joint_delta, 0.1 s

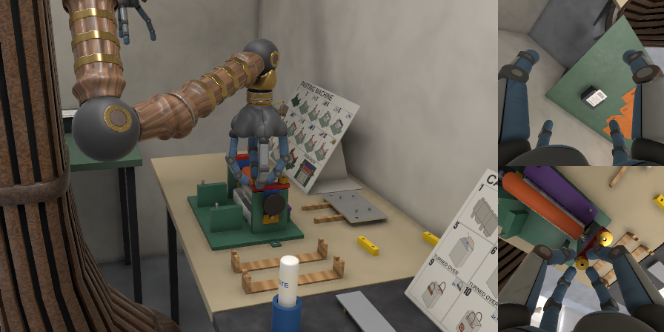R joints 99 39 -118 129 34 -106 133, 421 -292 159, 0 -2 -100, -13 -99 2, 36, tips 0 -28 179, 28 0 179, 0 28 179, -28 0 179. L joints 14 93 101 130 -86 -80 -54, 204 661 382, 0 0 -100, 0 -100 0, 195, tips 0 110 179, 110 0 179, 0 -110 179, -110 0 179. Torso joints 548. Base. Camera 51 -1338 605, 30 89 -35, 95 -31 2

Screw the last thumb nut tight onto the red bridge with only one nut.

R446571498499553555308501t500500500i500500500m500501500r500500500 B500500500
